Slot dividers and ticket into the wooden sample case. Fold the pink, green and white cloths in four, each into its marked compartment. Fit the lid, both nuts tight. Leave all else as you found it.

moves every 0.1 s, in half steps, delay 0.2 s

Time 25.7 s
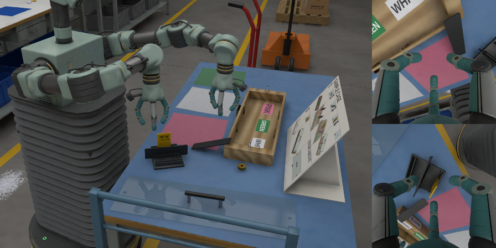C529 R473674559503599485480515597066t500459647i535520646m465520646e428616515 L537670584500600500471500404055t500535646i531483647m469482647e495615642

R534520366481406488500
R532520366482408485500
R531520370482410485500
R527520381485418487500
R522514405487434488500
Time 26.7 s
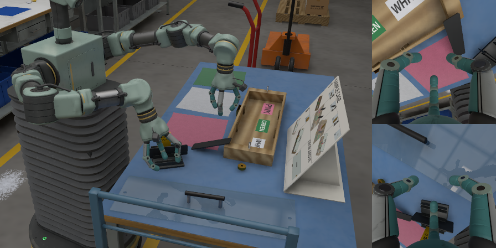C529 R486682515535592484412538528066t500459647i535520646m465520646e401622494 L537670584500600500471500404055t500535646i531483647m469482647e495615642

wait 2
R498496502500498500500
R499496504 L497498505
hold
R499496504
hold
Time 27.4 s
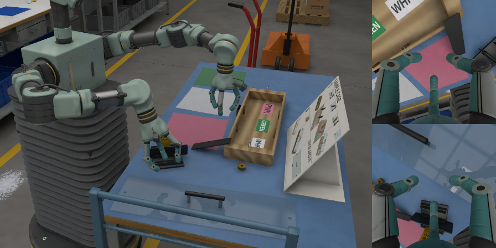C529 R486682514535592484412538527066t500459647i535520646m465520646e401622494 L537670584500600500471500404055t500535646i531483647m469482647e495615642

L497498505
hold
hold
B500501500
B502507500
B506518500
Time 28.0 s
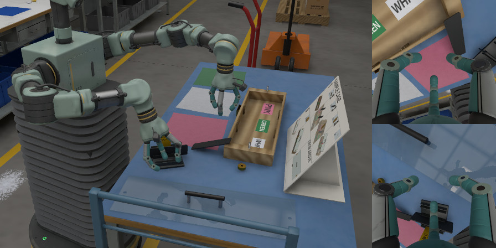C529 R486682515535592484412538527066t500459647i535520646m465520646e401622494 L537670584500600500471500404055t500535646i531483647m469482647e495615642

B510531499
B513543499
B515552499
B517558499
B519562498
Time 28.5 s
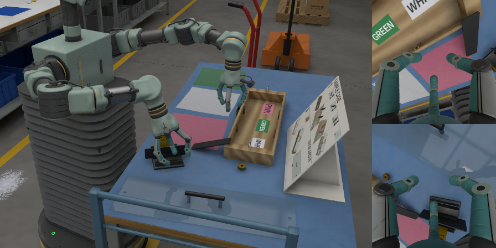C529 R496682525535592484412538527066t500459647i535520646m465520646e410622503 L547670594500600500471500404055t500535646i531483647m469482647e503615651

L493496497500500500500 B520565498
B519565498
B518562499
B517556499
B515549499
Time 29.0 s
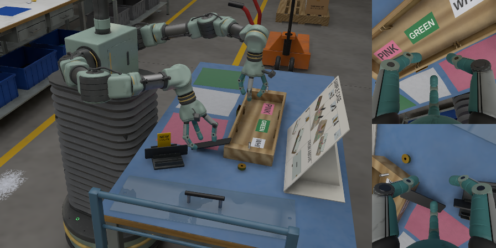C529 R521682551535592484412538528066t500459647i535520646m465520646e436622531 L573670621500600500470500405055t500535646i531483647m469482647e531615678

L494496499 B513541499
B509530499
B506518499
hold
hold
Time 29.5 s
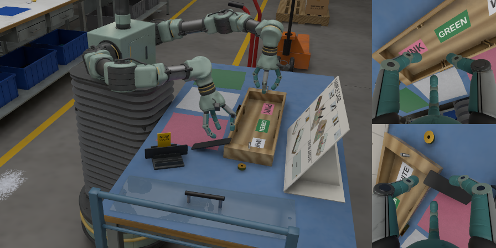C529 R535682565535592484412538528066t500459647i535520646m465520646e449622544 L587670634500600499470499405055t500535646i531483647m469482647e544615691

hold
hold
hold
hold
hold
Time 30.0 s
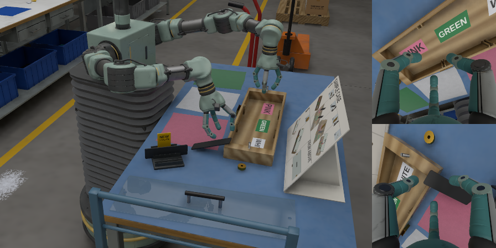C529 R534682565535592484412538528066t500459647i535520646m465520646e450622545 L586669634500600500470500405055t500535646i531483647m469482647e545615692

hold
hold
R500502500
R504510499
R508522498502502500500
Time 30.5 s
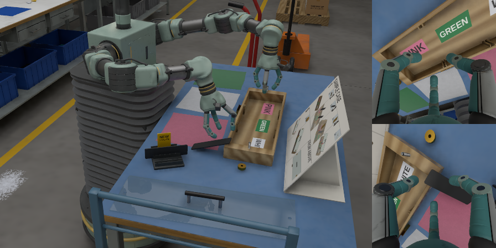C529 R535682565535592484412538528066t500459647i535520646m465520646e450622546 L587670634500600500470500405055t500535646i531483647m469482647e546615692

R509532496504502499500
R511536495t500505499i494497499m506496499
R511536495502502498500t500502500i499499500m502499500
R512532497t500507498i491495498m509495498
R510528498t500499501i501501501m499501501
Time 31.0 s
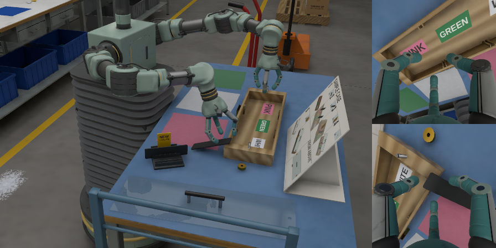C529 R537688564535592485412538530060t500462646i533519646m468518646e452626545 L587670634500600500470500405055t500535646i531483647m469482647e546615692

R508522498
R504514499t500497501
Ri502501500
R500502502m499501500
hold
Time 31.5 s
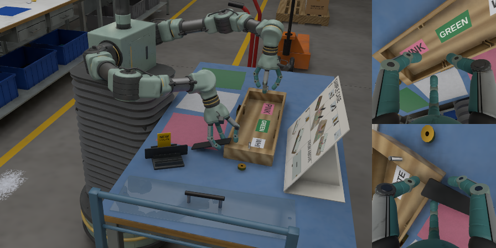C529 R539693563535592485413538530061t500461647i533519647m467519647e453630546 L587670634500600500470500405055t500535646i531483647m469482647e546615692

hold
R498496502
hold
Rt500508500i493496500m508495500
Rt500512500i490494500m511494500
Rt500512500i490494500m511494500
Rt500502500i498499500m502498499
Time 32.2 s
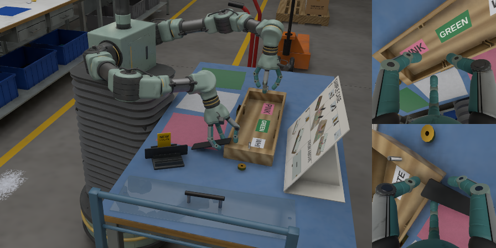C529 R539693563536592485413539530055t500465647i531518647m469518647e453630546 L587670634500600500470500405055t500535646i531483647m469482647e546615692

Rt500501499i497498498m504498498
Rt500503497i493496496m507496496
Rt500511496i486492495m514492495
Rm512493496
Rt500507499i492496498
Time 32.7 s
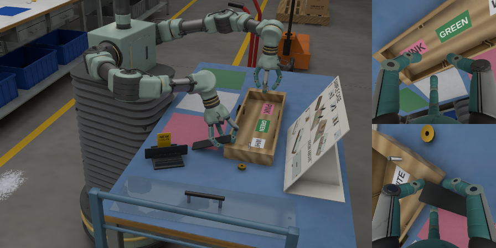C529 R539693563536592485413539530035t500474645i522512644m479512645e453630546 L587670634500600500470500405055t500535646i531483647m469482647e546615692

Rt500504500i496498499
Rt500504500i497498499m504497499
Rt500501501i500500501m501498500
Rt500500501i501500502m499499501
Rt500498501i503501502m497500501
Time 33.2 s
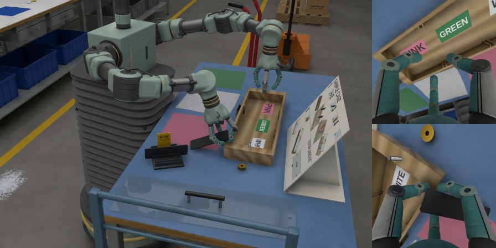C529 R539693563536592485413539530016t500482644i512507642m488508643e453630546 L587670634500600500470500405055t500535646i531483647m469482647e546615692

Rt500497501i504502502m496501502
Rm495501502
Rt500497501i503502501m496501502
Rt500497501i503502501m497501501
Rm497501501
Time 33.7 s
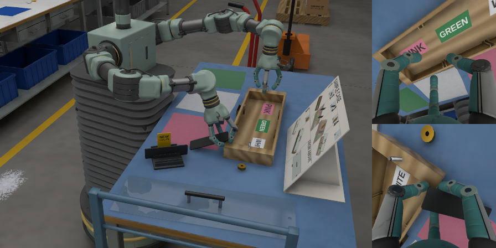C529 R539693563536592485413539530022t500481645i516509645m484510645e453630546 L587670634500600500470500405055t500535646i531483647m469482647e546615692

Ri502501501
Rt500496502i503502501m497502501
Rt500495502i502501501
Rt500495502
hold
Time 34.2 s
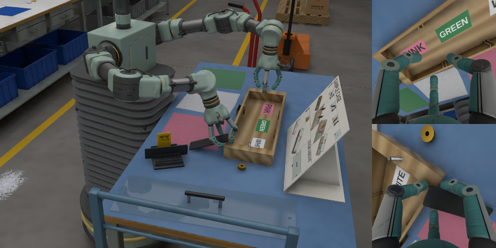C529 R539693563536592485413539530029t500478646i520511646m480511646e453630546 L587670634500600500470500405055t500535646i531483647m469482647e546615692

Rt500499500
Lt500498500i497501500m502501500
Rt500501500 L485500499494500499500t500496500i495502500m504503500
L474502495489502498500
L474502495490502500500t500496500i495503500m504502500
Rt500501500 Lt500496500i495503500m504502500
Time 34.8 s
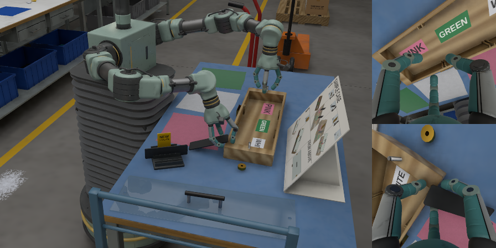C529 R539693563536592485413539530033t500475647i521512646m479512646e453630546 L586670634500600499470499405049t500533646i528484647m471483647e546615693

Lt500496500m504502500
Lt500499500i499500500m501501500
Lt500496499i493504498m507504498
L497498503t500498500i499500500m502501500
L483500498494500499500t500494498i491505496m508505497
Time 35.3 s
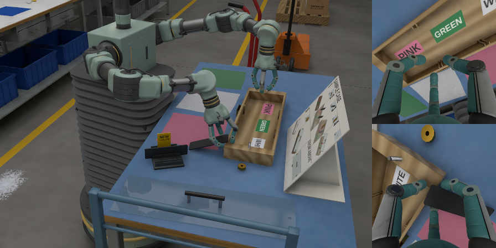C529 R539693563536592485413539530032t500476647i521512647m479512646e453630546 L584670633500600495469495405039t500528646i523487647m476486646e547616697

L465502491484502500500t500500501i503499501m499499501
L436508479469504499500
Rt500501499 L411512468456508497500
L391514461446508498500
L378514455440510497500
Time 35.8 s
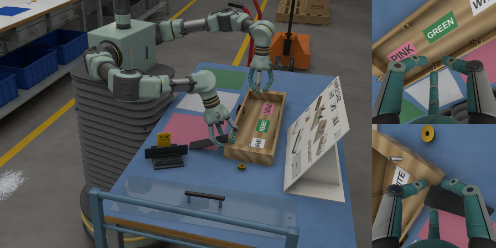C529 R539693563536592485413539530032t500476647i521512647m479512646e453630546 L578672630501599485468486406034t500526646i521488646m479488646e549617703

L373514454436510498500
L372516450436510498500
L378518447438508499500
Rt500500501 L385522441440508499500
L397528431447508499500
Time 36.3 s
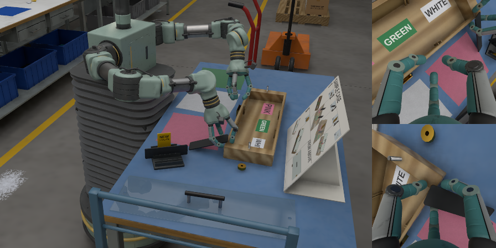C529 R539693563536592485413539530032t500476646i521512647m479512646e453630546 L553675619501584446461450423036t500526647i522487647m478487647e554632720

L411534419451508501500
Rt500499500 L423540411457508499500
L430544407459508499500
L439544407463506498500
L446544414469504499500
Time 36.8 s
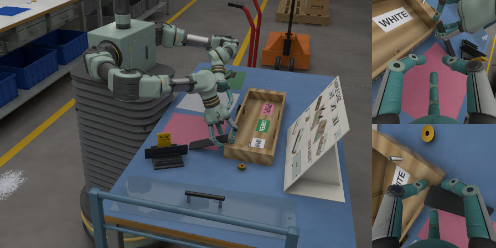C529 R539693563536592485413539530032t500477647i521512647m479512646e453630546 L534681602498559420457427447036t500526647i522487647m478487647e553654718

L461544425477502499500
L476542438485502499500
L488532456
L495522470
L497512484
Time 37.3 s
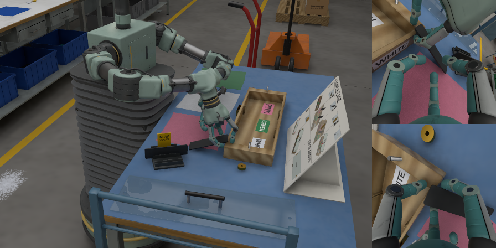C529 R539693563536592485413539530032t500476646i521512647m479512646e453630546 L525690585496544410455419462036t500526647i522487647m478487647e546674706

hold
Rt500499501
hold
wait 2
L500496502
L502496502
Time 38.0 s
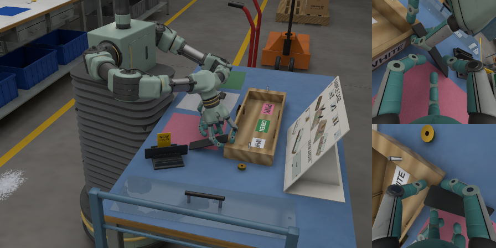C529 R539693563536592485413539530032t500476647i521512647m479512646e453630546 L525693582496543410455419463036t500526647i522487647m478487647e544677703

hold
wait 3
L498500500t500499500i499500500
Rt500500499 L499502494
L497506486500498500500
L497510478500498502500
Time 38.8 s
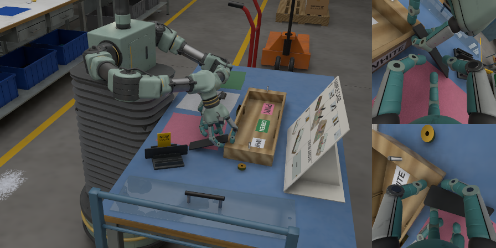C529 R539693563536592485413539530032t500476647i521512647m479512646e453630546 L525693582496543410455419463036t500526647i522487647m478487647e544676703

L498514474t500495499i494503498m506503498
L497514470t500498500i499501500m502501500
Rt500500501 L497514470t500495498i493504497m507504497
L496512472t500501501i501499501m499500501
L497510478
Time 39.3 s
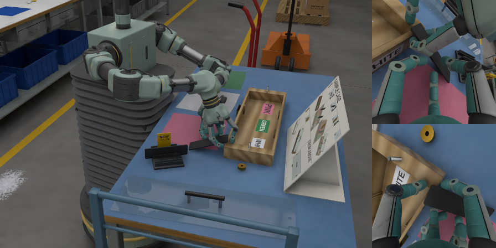C529 R539693563536592485413539530032t500476646i521512647m479512646e453630546 L525696577496544410456419462028t500522646i519489646m481489646e542678697

L497506484t500502501
Lt500501500
Li501500500
hold
hold
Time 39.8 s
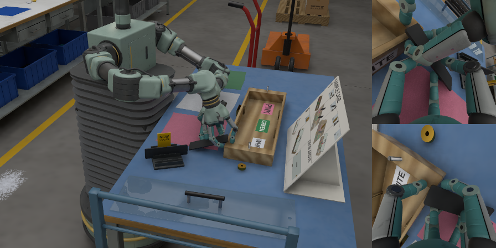C529 R539693563536592485413539530032t500476647i521512647m479512646e453630546 L525698572496544410456419462030t500523647i520488647m480489647e540679694

L498496502t500495500i496503500m504502500
L498494500498500500500
Lt500495500i495502500m504503500
L496492499t500495500i495502500m505503500
Lt500495500i495502500
L496492501t500495500i495503500m505502500
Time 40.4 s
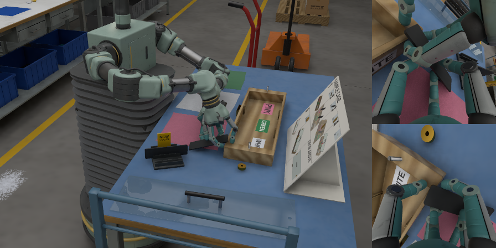C529 R539693563536592485413539530032t500476647i521512647m479512646e453630546 L525698572496543410456418463021t500518647i516491647m484491647e540679694

L496492501t500495500i495503500m505503500
L496492501t500495500i495503500m505503500
L496492501t500495500i495503500m505503500
Rt500500499 L496492501t500500499i495504499m505503499
Lt500500499i494505499m501501499
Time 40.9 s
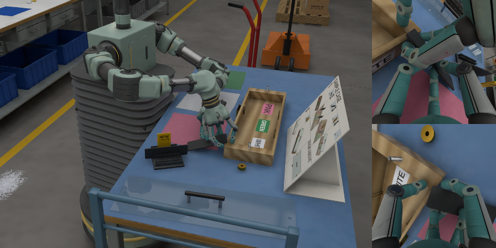C529 R539693563536592485413539530032t500476647i521512647m479512646e453630546 L524697572496543410456418463007t500512647i510493648m490494647e540679693

Lt500491496i491507494m509506495
Lt500483492i485510489m515510489
L498496502t500478488i480513483m522513484
Rt500500501
Lm520514485
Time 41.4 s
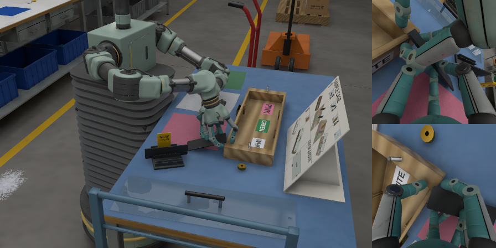C529 R539693563536592485413539530032t500476646i521512647m479512646e453630546 L524696571496543410456418463001t500510647i505495647m493495646e540679693

Lt500481489i481514485
hold
L497496503
L493494506
L485492507
L476490511
R498494502 L470488513i482515485m519515485
R498490502 L468484513
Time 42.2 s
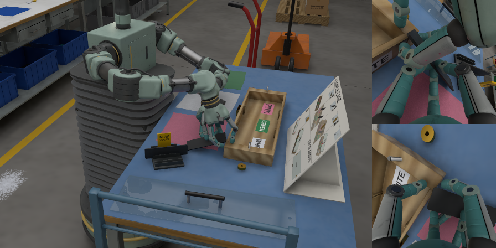C529 R539693563536592485413539530032t500476647i521512647m479512646e453630546 L523696572496543410456418463000t500510646i505495646m494496646e540679693

R500482498 L472484512
R503470493 L478482511
R507456486 L487482513
R509442477 L494480520
R507430468 L501474533m518515485
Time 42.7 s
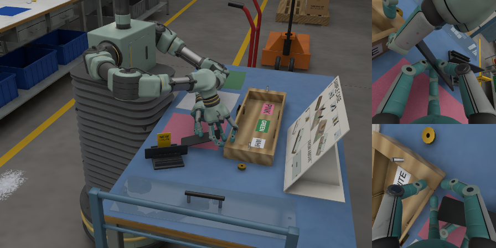C529 R539691563536592485413539530032t500476647i521512647m479512646e453629546 L518693574496543410456418463000t500510647i505495646m494496646e540680693

R498422462 L509466549
R489424461 L516460562
R485438470 L519456569e532466561
R487458480 L519460566i483516485m517516485
R494476491 L516466552
